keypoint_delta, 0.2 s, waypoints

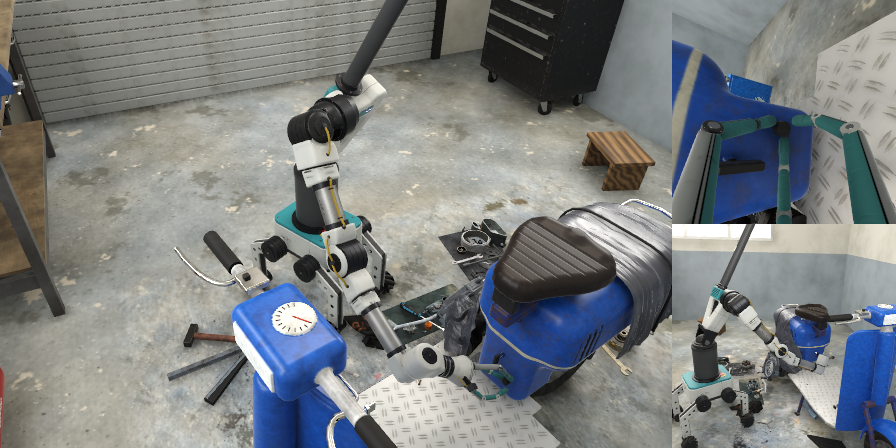R 489 1321 957, 88 46 10, -47 87 12, 26, tips 0 -19 200, 17 10 200, -17 10 200. Base. Camera 1680, 0 62 79, 100 0 0

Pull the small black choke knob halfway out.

R499499499488523503512478497t500524490i469482485m530482485 B500500500
